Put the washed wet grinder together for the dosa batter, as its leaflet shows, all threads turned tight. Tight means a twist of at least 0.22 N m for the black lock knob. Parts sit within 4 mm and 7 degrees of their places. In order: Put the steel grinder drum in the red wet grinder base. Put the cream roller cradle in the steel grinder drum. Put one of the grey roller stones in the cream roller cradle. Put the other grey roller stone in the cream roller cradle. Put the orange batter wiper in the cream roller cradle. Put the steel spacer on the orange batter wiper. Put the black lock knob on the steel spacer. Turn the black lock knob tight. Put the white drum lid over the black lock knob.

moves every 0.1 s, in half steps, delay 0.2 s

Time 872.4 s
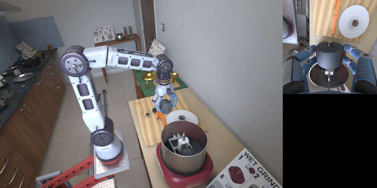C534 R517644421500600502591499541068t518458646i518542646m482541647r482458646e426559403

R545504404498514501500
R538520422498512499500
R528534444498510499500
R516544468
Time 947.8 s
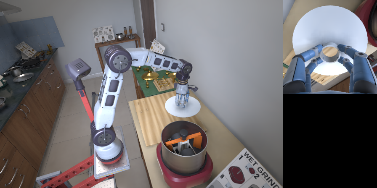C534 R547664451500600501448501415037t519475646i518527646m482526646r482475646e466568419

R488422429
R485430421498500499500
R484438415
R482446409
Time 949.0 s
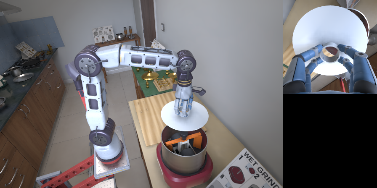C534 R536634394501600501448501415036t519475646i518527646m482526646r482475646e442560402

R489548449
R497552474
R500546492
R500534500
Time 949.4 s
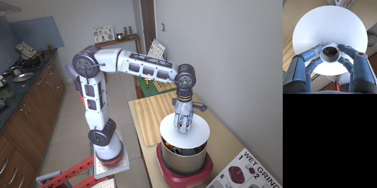C534 R533642379501600500448501415036t519475646i518527646m482526646r482475646e442560399

R498520501
R500510500
hold
Rt499532485i501453474m501454474r501545475
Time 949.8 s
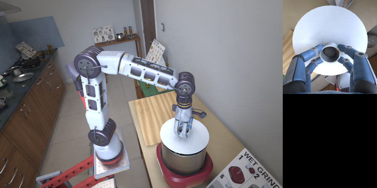C534 R533649379501600500448500415036t519475646i518527646m482526646r482475646e444561399

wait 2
R501504502i501453474m501454475r501545475
R501510502501500502500i501453474m501454475r501545475
R501516502i501453473m501454474r501545475
R500516500i501453473m501454474r501545475
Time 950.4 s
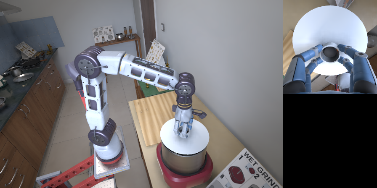C534 R533650379501600500448500415036t519475646i518527646m482526646r482475646e444561399

R498514501i501453474m501454474r501545475
R498512501i501453474m501454474r501545475
R500508500i501453474m501454474r501545475
R502506499i501453474m501454474r501545475
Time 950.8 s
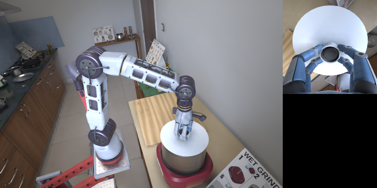C534 R533653379500600500448500415036t519475646i518527646m482526646r482475646e445561398

R500504500i501453474m502454474r502545475
Ri502453474m502454474r502545475
Ri502453474m502454475r502545475
Ri502453474m502454475r502545475
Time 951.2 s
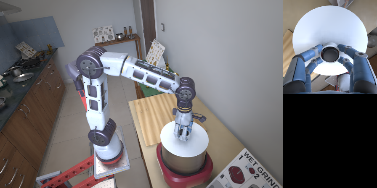C534 R533655379500600500448500415036t519475646i518527646m482526646r482475646e446561398

Ri502453474m502454475r502545475
Ri502453474m502454474r502545475
Rt499525490i501462483m501463483r501536483
Rt500509498i501486497m501486497r501513497
Rt500499500i500500501m500500501r500500501
Ri500501500
Rt500500499m500500499r500500499
Rt500500499i500500499m500500499r500500499
Rt500498499i500502499m500502499r500498499
R500492500t499493500i500506500m500506500r500493500
R500482500t499491501i500507500m500508500r500491500
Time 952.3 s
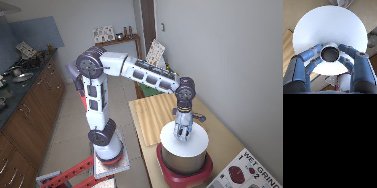C534 R533655379500600500448500415042t520472646i518530646m482529646r482472646e446561398

R500462500t499494501m500506500r500493500
R500448500i500502500m500503500r500497500
R500436500
R500436500
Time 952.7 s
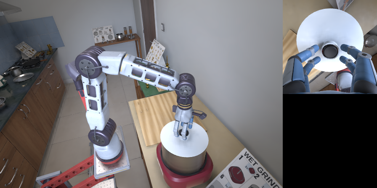C534 R533649379500600500448500415057t519464646i518536646m482536646r482464646e444561399

R500442500
R500454500
R500470500
R500482500
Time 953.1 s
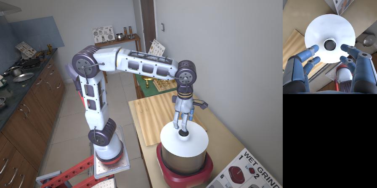C534 R533636379500600500448500415057t519464646i518536646m482536646r482464646e442560399

hold
hold
hold
hold
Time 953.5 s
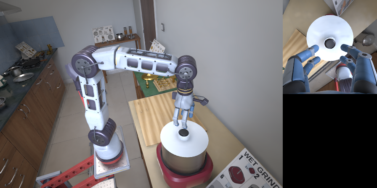C534 R533632379500600500448500415057t519464646i518536646m482536646r482464646e441560399

hold
hold
hold
hold
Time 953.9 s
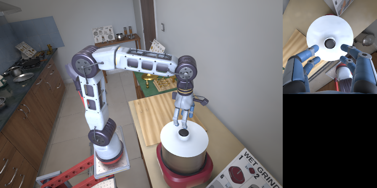C534 R533632379500600500448500415057t519464646i518536646m482536646r482464646e441560399

hold
hold
hold
hold
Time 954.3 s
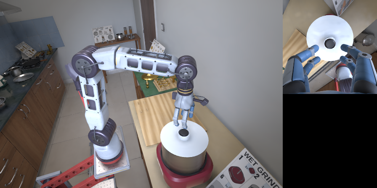C534 R533632379500600500448500415057t519464646i518536646m482536646r482464646e441560399

done
